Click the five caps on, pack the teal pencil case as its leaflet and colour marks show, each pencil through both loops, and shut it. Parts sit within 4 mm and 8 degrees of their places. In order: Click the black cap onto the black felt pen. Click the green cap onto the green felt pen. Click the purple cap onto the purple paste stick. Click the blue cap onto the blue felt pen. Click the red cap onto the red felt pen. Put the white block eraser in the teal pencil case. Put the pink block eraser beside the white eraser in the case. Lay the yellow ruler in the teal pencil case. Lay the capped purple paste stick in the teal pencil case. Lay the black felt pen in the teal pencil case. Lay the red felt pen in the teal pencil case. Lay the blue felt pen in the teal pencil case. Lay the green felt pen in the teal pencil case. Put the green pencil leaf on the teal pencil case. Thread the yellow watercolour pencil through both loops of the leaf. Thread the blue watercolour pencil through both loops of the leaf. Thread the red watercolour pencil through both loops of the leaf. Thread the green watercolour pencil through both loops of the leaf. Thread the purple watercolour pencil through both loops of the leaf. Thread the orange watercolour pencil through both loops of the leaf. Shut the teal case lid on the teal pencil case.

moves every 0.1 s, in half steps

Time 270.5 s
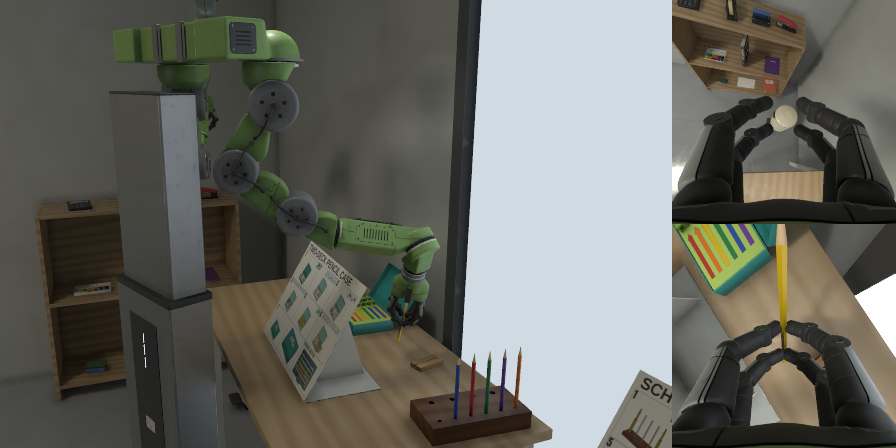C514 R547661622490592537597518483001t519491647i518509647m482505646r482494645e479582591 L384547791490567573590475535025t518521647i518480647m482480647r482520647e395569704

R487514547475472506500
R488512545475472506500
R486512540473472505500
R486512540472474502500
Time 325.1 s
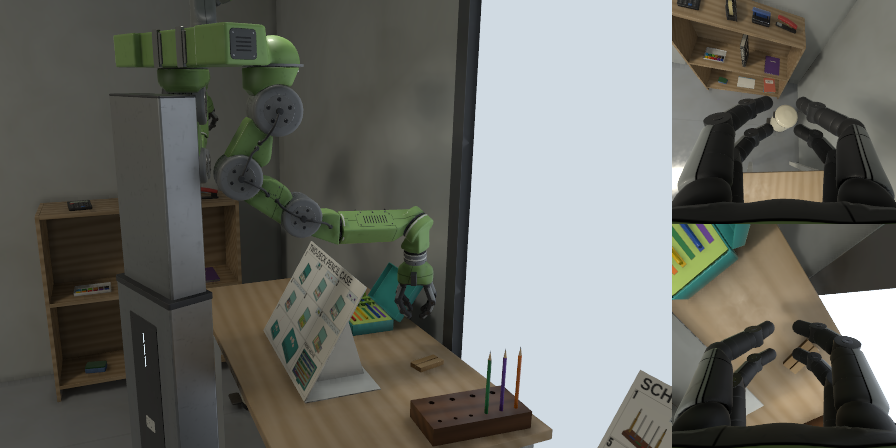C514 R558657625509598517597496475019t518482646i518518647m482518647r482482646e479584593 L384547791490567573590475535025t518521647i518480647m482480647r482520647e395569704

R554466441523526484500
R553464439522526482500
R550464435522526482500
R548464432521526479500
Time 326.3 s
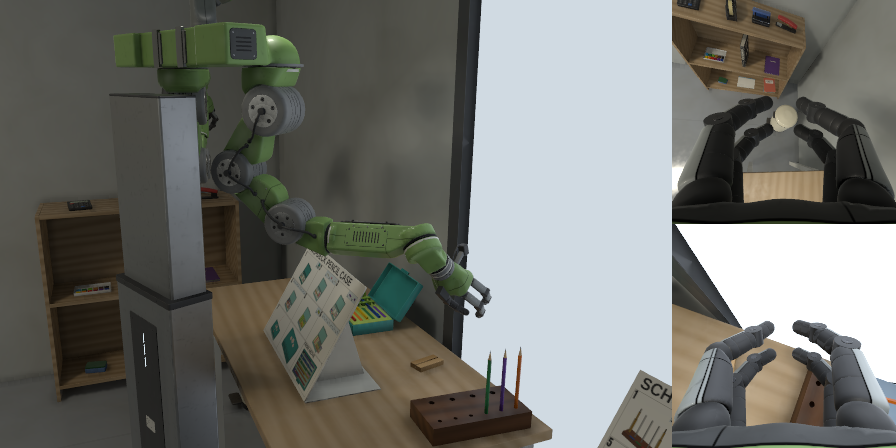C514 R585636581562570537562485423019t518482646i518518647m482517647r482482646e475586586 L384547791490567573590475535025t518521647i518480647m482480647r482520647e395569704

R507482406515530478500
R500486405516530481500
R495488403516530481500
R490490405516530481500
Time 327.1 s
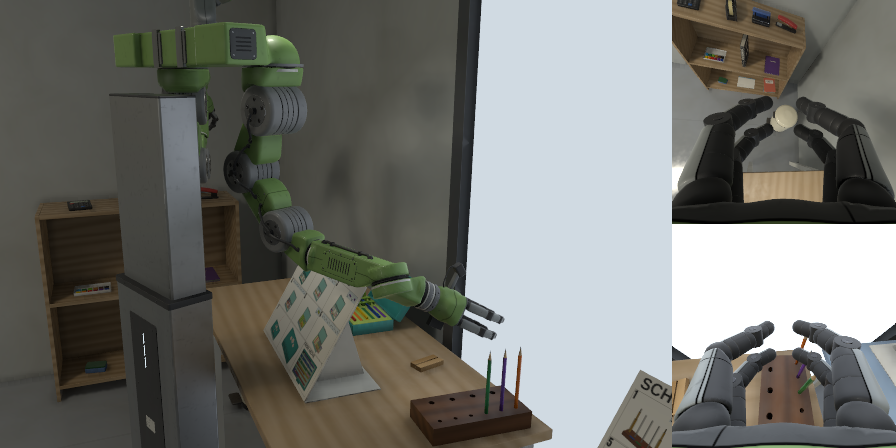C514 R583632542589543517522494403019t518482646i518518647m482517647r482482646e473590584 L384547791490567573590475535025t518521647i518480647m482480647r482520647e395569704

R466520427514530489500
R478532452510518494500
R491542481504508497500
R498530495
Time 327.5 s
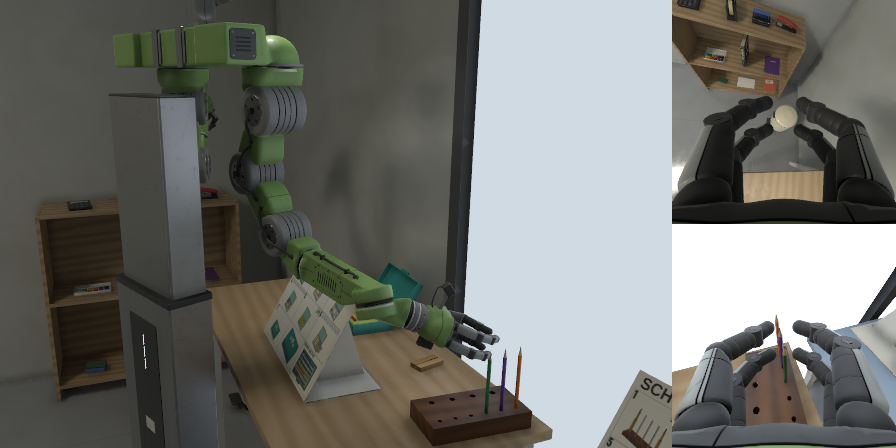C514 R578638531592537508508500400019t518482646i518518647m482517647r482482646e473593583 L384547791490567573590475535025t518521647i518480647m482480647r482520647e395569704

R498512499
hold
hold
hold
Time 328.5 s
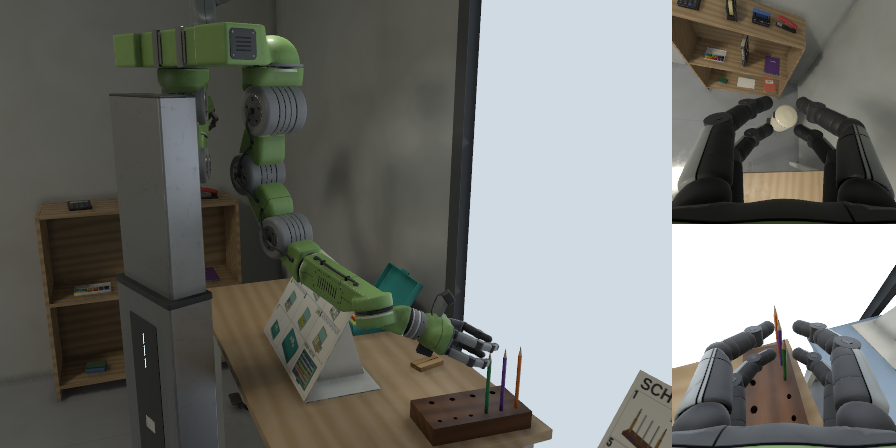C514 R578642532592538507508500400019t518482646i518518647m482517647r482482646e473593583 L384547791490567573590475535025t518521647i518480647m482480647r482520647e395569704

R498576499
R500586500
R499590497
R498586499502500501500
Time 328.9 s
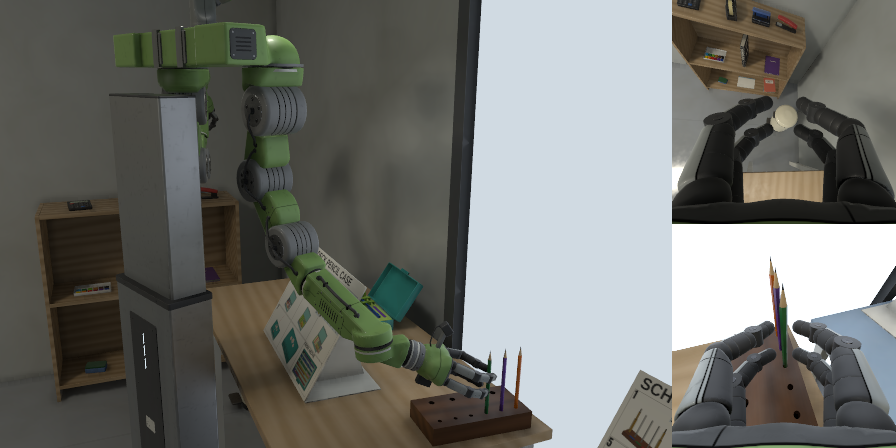C514 R578660532593537507508500400019t518482646i518518647m482517647r482482646e477597578 L384547791490567573590475535025t518521647i518480647m482480647r482520647e395569704

R498570499
R498550499500500500500
R498526499
hold
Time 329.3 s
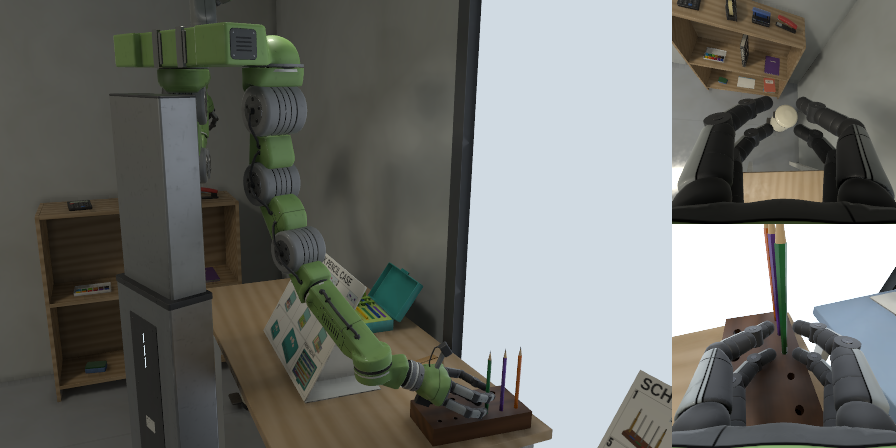C514 R579669532593537508508500400019t518482646i518518647m482517647r482482646e480599574 L384547791490567573590475535025t518521647i518480647m482480647r482520647e395569704

R498500499
hold
hold
hold
Rt500504500i500494500m500495500r500505500
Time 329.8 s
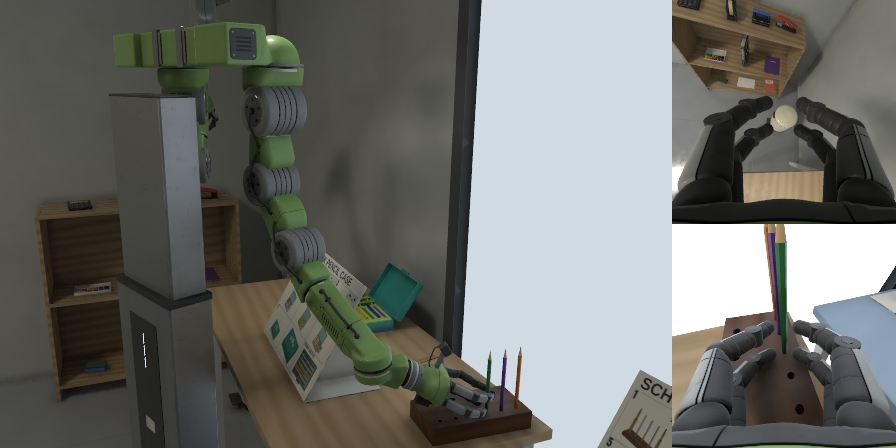C514 R578669532593537507508500400019t518482646i518517647m482517647r482482646e480599574 L384547791490567573590475535025t518521647i518480647m482480647r482520647e395569704

hold
Rt500504500i500494500m500495500
Rt500504500i500494500m500495500r500505500
Rt500504500i500494500m500495500r500505500
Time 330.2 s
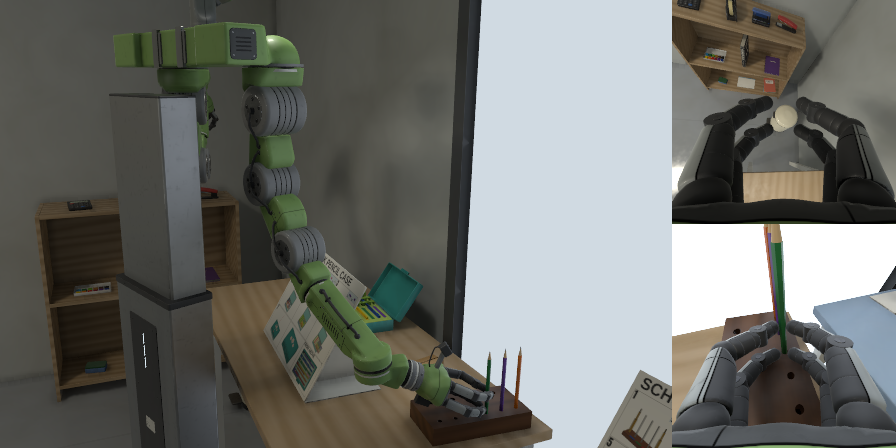C514 R578669532593537507508500400006t518488646i518510647m482511647r482488647e480599574 L384547791490567573590475535025t518521647i518480647m482480647r482520647e395569704

Rt500504500i500494499m500495500r500505500
Rt500499500i500499499m500495500r500505500
Rm500495500r500505500
Rt500503499i500494498m500497499r500503499
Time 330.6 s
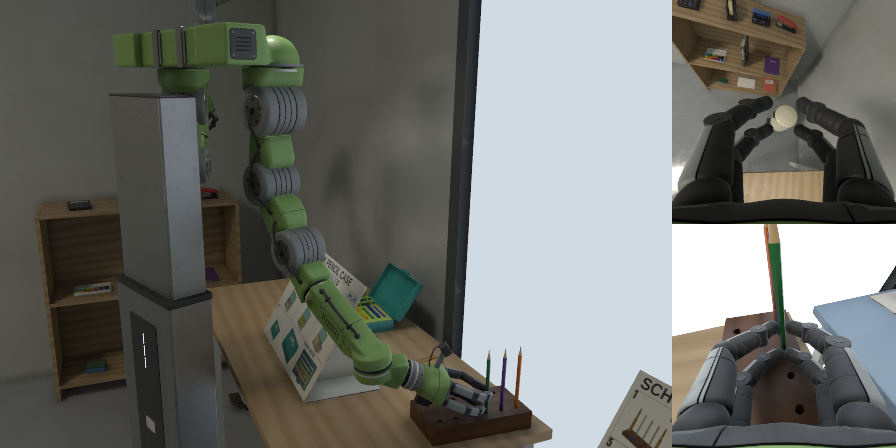C514 R578669532593537507508500400006t518487647i518509647m482507647r482493647e480599574 L384547791490567573590475535025t518521647i518480647m482480647r482520647e395569704

Rt500508498i500488496m500492496r500507496
Rt500511496i500484493m500487493r500513493
Rt500511495i500483492m500486492r500513493
Rt500512495r500513494
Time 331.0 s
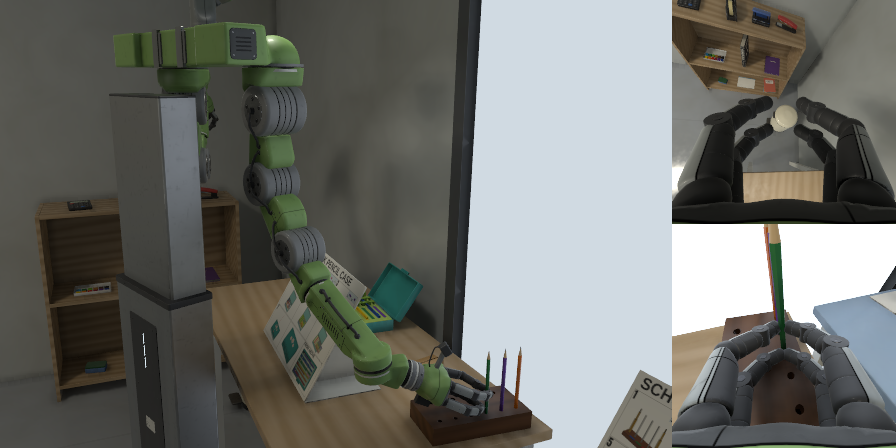C514 R578669532593537507508500400002t518490646i518507647m482505646r482494646e480599574 L384547791490567573590475535025t518521647i518480647m482480647r482520647e395569704

Rt500511495
Rm500487494
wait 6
R498472499
R499446502
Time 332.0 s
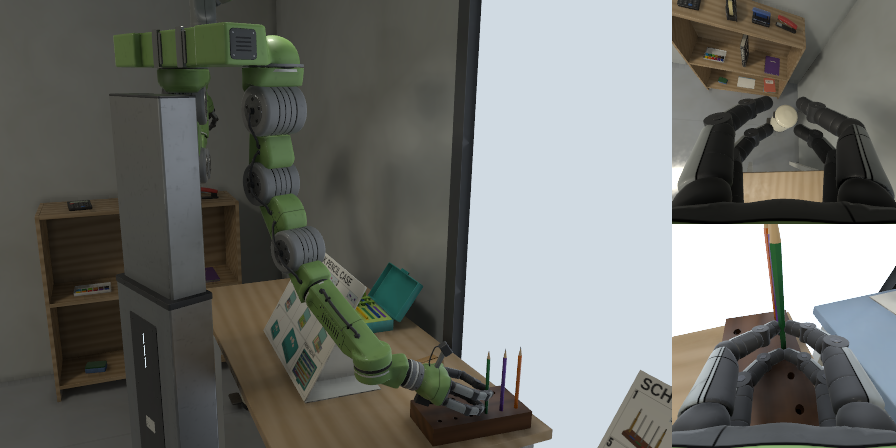C514 R578667532592537508508500400001t518490646i518507647m482505646r482494646e480599575 L384547791490567573590475535025t518521647i518480647m482480647r482520647e395570704

R499426511499498502500
R500426524498492504500
R499438555497482507500
R499458586494472513500
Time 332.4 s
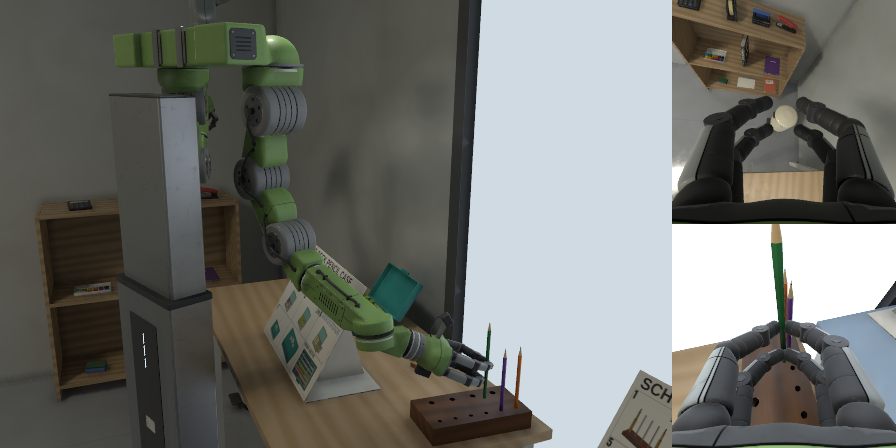C514 R578653537591540512513499401001t518490646i518507647m482505646r482494646e474596582 L384547791490567573590475535025t518521647i518480647m482480647r482520647e395570704

R499472606493466514500
R498476607494466517500
R495480608494464517500
R493484609493464519500
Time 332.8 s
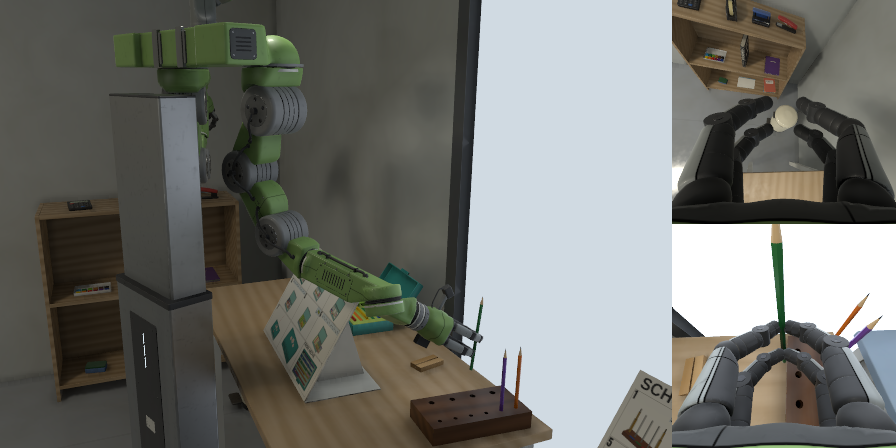C514 R577648560580552529536497407001t518490646i518507647m482505646r482494646e470593588 L384547791490567573590475535025t518521647i518480647m482480647r482520647e395570704

R489490608493464519500
R486492606493466519500
R485496603492466521500
R482500600492466521500
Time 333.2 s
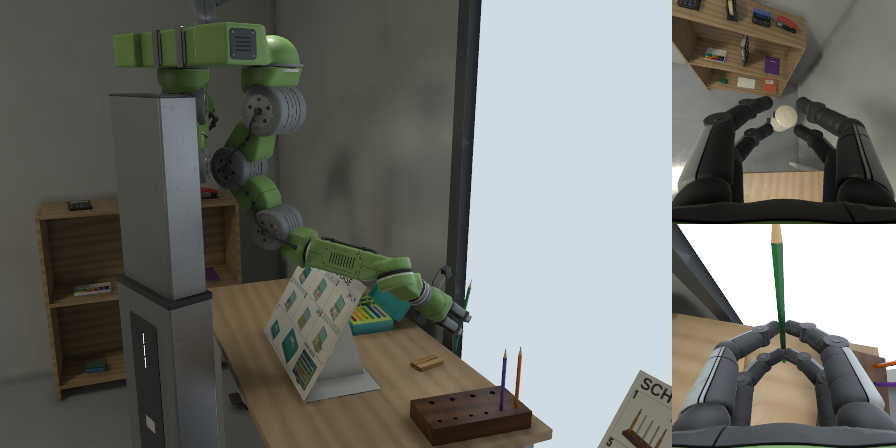C514 R574647582564564542556498417001t518490646i518507647m482505646r482494646e467590590 L384547791490567573590475535025t518521647i518480647m482480647r482520647e395570704

R479506596491466520500
R477508591490466522500
R477510586488466521500
R475514581486466520500
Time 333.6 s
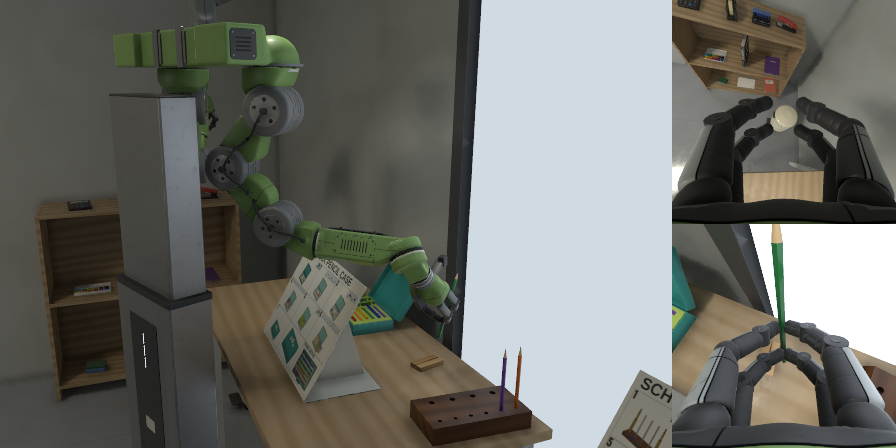C514 R569648601543576549574501432001t518490646i518507647m482505646r482494646e469588589 L384547791490567573590475535025t518521647i518480647m482480647r482520647e395569704

R475516577484468519500
R474516570483470521500
R472518564482470520500
R473520558479472517500
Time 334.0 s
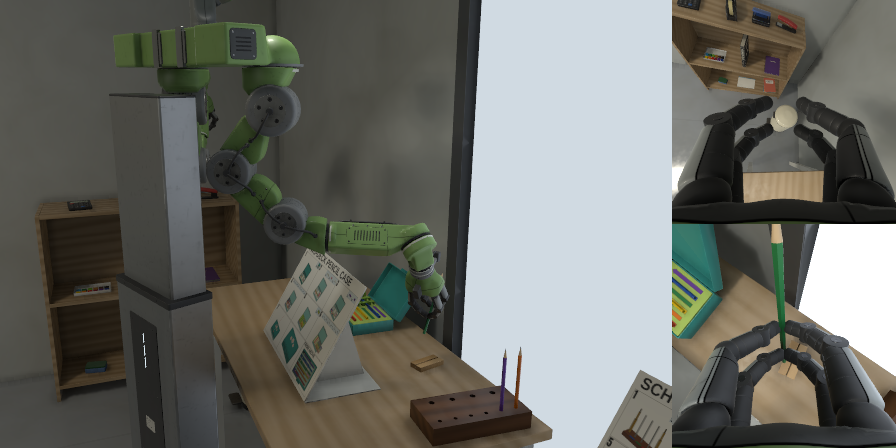C514 R563652616522586545586505449001t518490646i518507647m482505646r482494646e474586590 L384547791490567573590475535025t518521647i518480647m482480647r482520647e395569704

R473520553477472516500
R474520550475472515500
R475520544476474513500
R475520539474474512500
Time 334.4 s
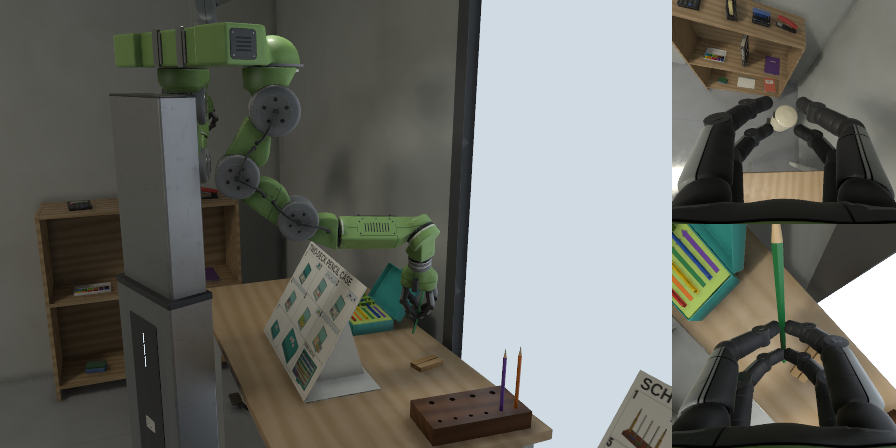C514 R558657626505595532594506466001t518490646i518507647m482505646r482494646e480585592 L384547791490567573590475535025t518521647i518480647m482480647r482520647e395569704

R477520535473476511500
R478518534470476508500
R477518531471476506500
R477516529469476505500
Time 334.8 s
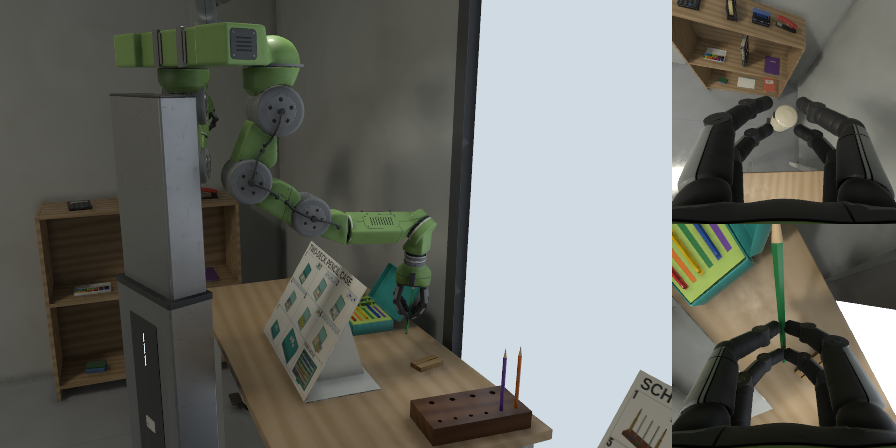C514 R553661633495599511598507481001t518490646i518507647m482505646r482494646e485584597 L384547791490567573590475535025t518521647i518480647m482480647r482520647e395569704

R479512530470476503500
R479510530469476501500
R477508531470478499500
R476506533468478498500
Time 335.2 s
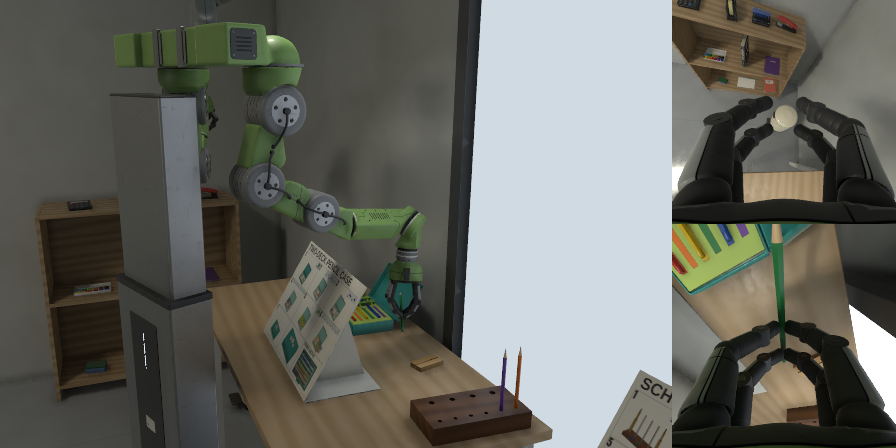C514 R548664639494599488600505496001t518490646i518507647m482505646r482494646e489583605 L384547791490567573590475535025t518521647i518480647m482480647r482520647e395569704

R472502536469476496500
R471498539471476495500
R463494545472476493500
R459490549472474494500
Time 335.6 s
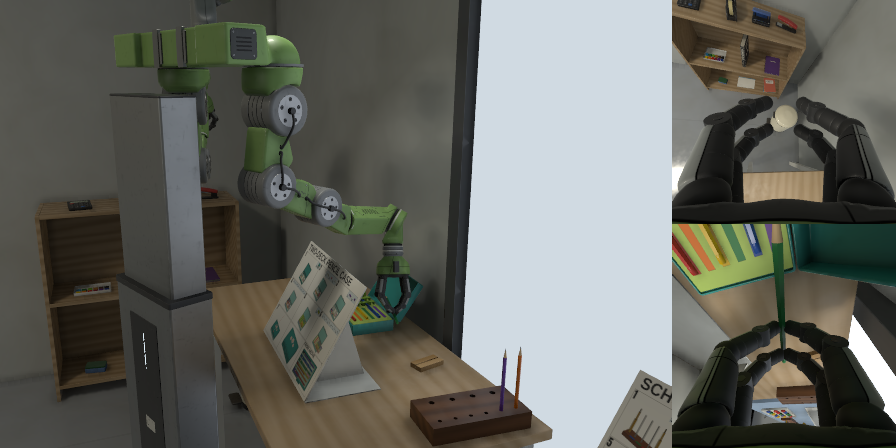C514 R542664646502594466599502512001t518490646i518507647m482505646r482494646e490582614 L384547791490567573590475535025t518521647i518480647m482480647r482520647e395569704

R451484557475472493500
R449484558477474492500
R460496543483482494500
R476510524490490498500
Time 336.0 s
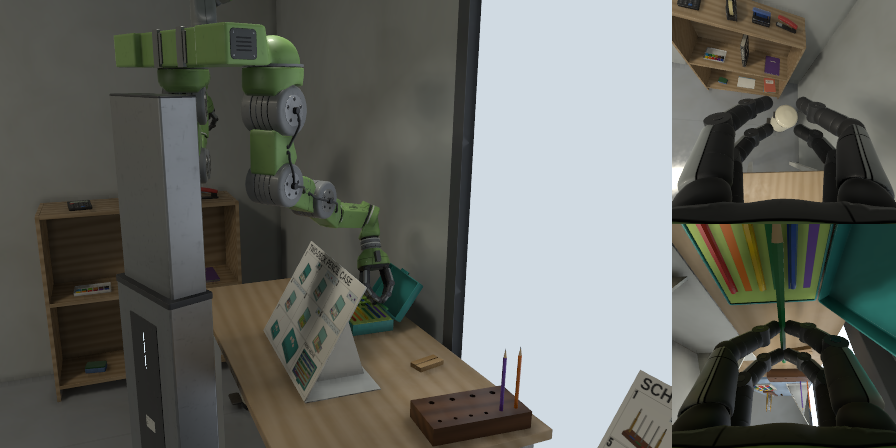C514 R533661657514587452596500529001t518490646i518507647m482505646r482494646e487580624 L383547791490567573590475535025t518521647i518480647m482480647r482520647e395570704

R489512508
hold
hold
hold
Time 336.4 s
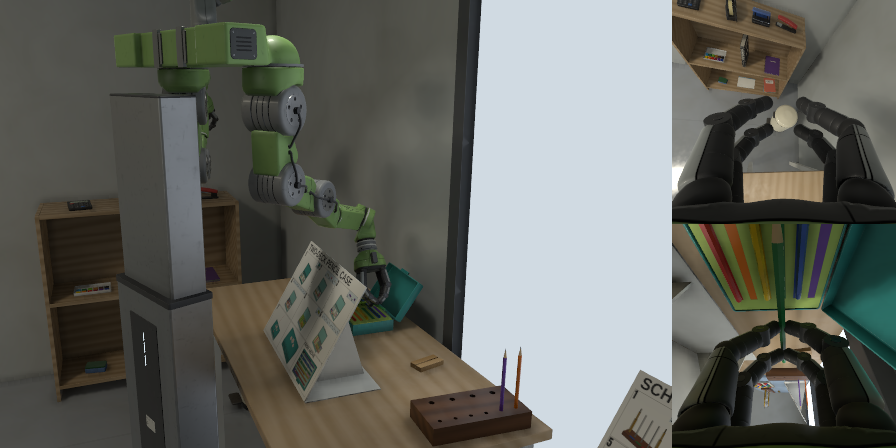C514 R532663658515586451595501530001t518490646i518507647m482505646r482494646e487580626 L384547791490567573590475535025t518521647i518480647m482480647r482520647e395569704

hold
R500498500500498500500
hold
hold
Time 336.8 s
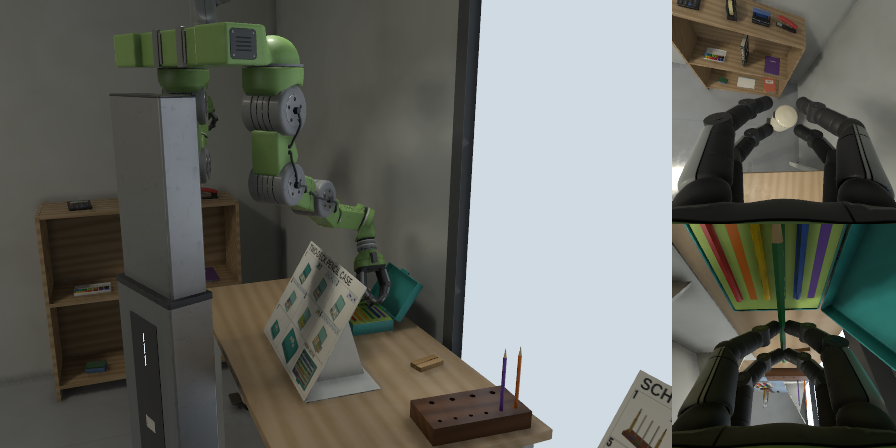C514 R532663659515586451595501531001t518490646i518507647m482505646r482494646e487580626 L384547791490567573590475535025t518521647i518480647m482480647r482520647e395569704

R500500496
hold
R499502497
R498516499
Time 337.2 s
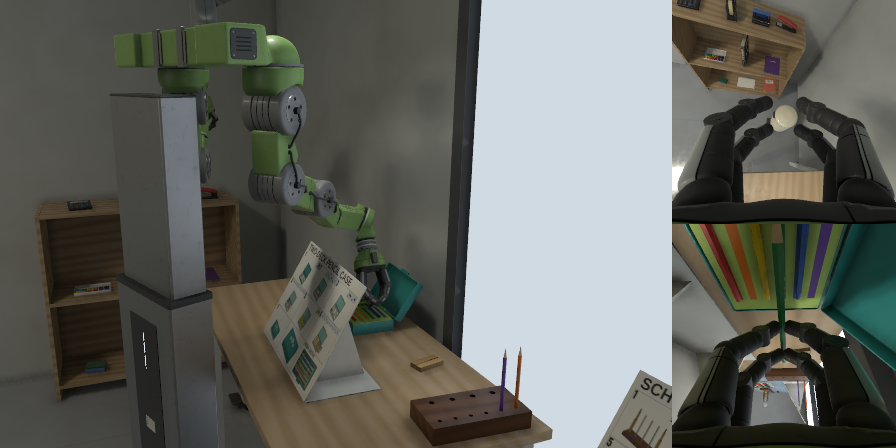C514 R532663658515586452595501531001t518490646i518507647m482505646r482494646e487580626 L384547791490567573590475535025t518521647i518480647m482480647r482520647e395569704

R497532501501500498500
R498538504
R497534505
R495522511
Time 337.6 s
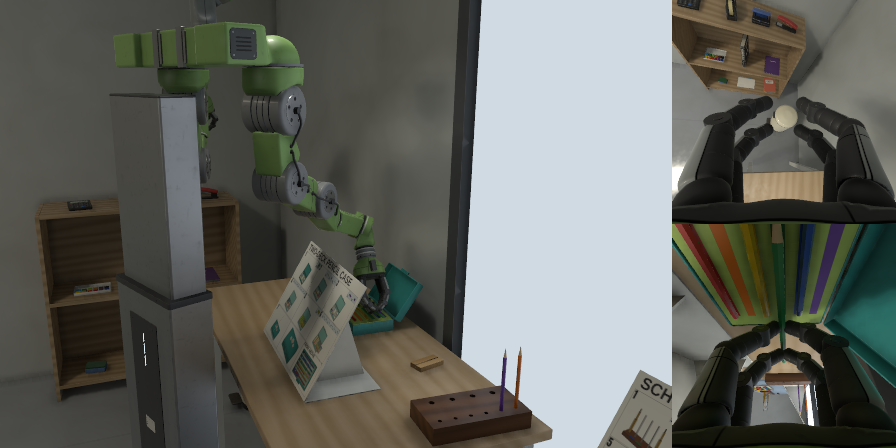C514 R532670660516586451595500531001t518490646i518507647m482505646r482494646e489582629 L384547791490567573590475535025t518521647i518480647m482480647r482520647e395569704

R492510516
R492500523
R492498521
R494498513
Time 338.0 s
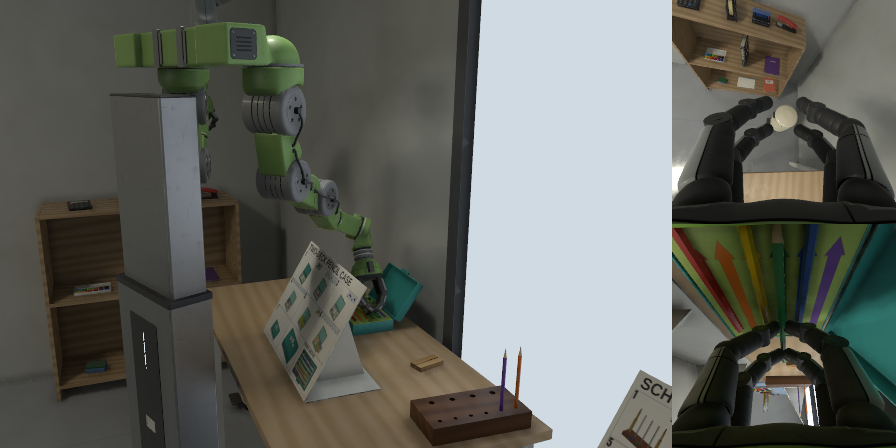C514 R530671664516586452595500531001t518490646i518507647m482505646r482494646e489581633 L384547791490567573590475535025t518521647i518480647m482480647r482520647e395569704

hold
hold
Rt500510496i500482492
hold
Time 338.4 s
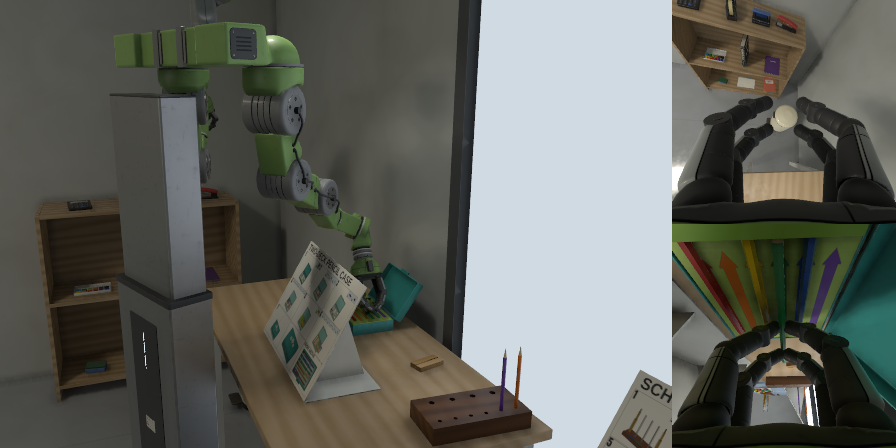C514 R530671665516586452595500531001t518490647i518507647m482505646r482494646e489581634 L384547791490567573590475535025t518521647i518480647m482480647r482520647e395569704

hold
hold
R502500496
hold
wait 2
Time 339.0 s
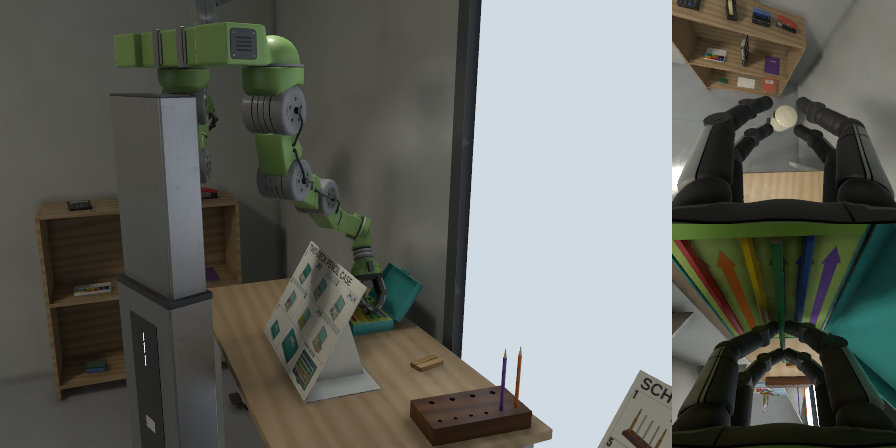C514 R530671664516586452595500531001t518489647i518507647m482505646r482494646e489581634 L384547791490567573590475535025t518521647i518480647m482480647r482520647e395569704

R499498497t500506498i500491496m500493497r500507497
Rt500501500i500499500m500499500r500501500
Rt500499500i500501500m500501500r500499500
Rt500498500i500501500m500501500r500498500
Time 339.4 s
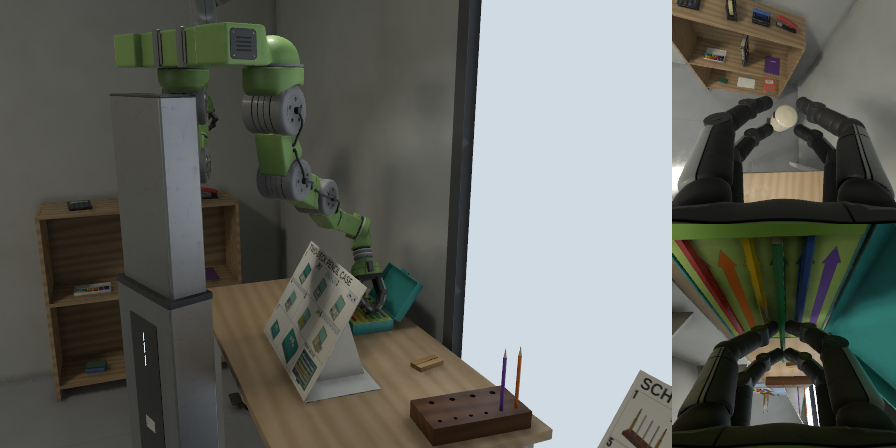C514 R530671664516586452595500531005t518488647i518509648m482507647r482492646e489581634 L384547791490567573590475535025t518521647i518480647m482480647r482520647e395569704

Rt500498499i500502499m500502499r500498499
Rt500497499i500502499m500503499r500497499
Ri500502500r500498500
Rt500500501i500504500m500504501r500497501
